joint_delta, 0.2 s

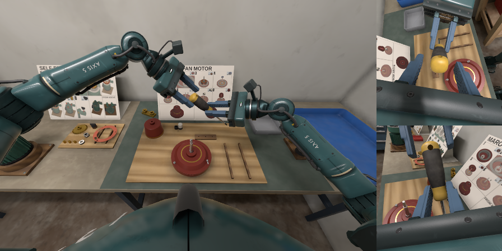R joints 32 42 -29 112 -89 48 -52, 493 -77 1045, 38 88 -28, 90 -29 31, 26. L joints 85 32 -73 91 -70 65 -59, 495 -13 1096, 1 -72 -69, -90 29 -32, 57. Torso joints 406. Base. Head 0 45. Camera 111 0 1337, 71 0 -70, 0 -100 0

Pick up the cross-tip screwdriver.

R500500500500501500499489 L485473485491475473508500 B500500500
